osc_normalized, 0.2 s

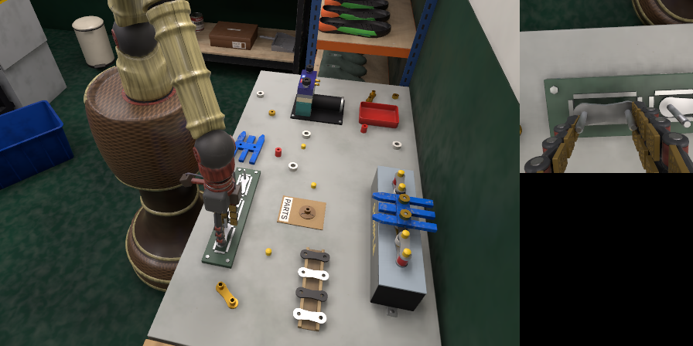R 387 -450 861, 1 0 -100, 7 100 0, 56. Base. Camera 562 -970 1623, -11 69 -72, 99 16 0

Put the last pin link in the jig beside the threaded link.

[0.002, 0.000, -0.052, 0.000, 0.000, 0.000, 0.28, 0.000, 0.000, 0.000]
